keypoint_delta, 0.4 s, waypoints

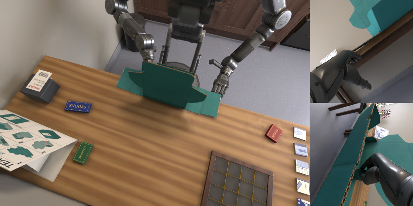R -14 736 429, -34 73 -60, 85 -3 -53, 0, tips 9 41 122, 17 53 124, 7 45 63, -10 43 56, -22 42 51. L 344 836 427, -33 71 -63, 32 71 63, 91, tips 15 6 125, 21 -99 125, 4 -100 126, -13 -100 122, -28 -99 105. Base. Camera 1590, 1 91 41, 100 -1 0

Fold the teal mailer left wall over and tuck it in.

R500507500499502504499502504t510530485i506472483m500500500r500500500l501499501 L496431496490502508495496498t500500500i500499500m500499500r500499500l500498499 B500500500
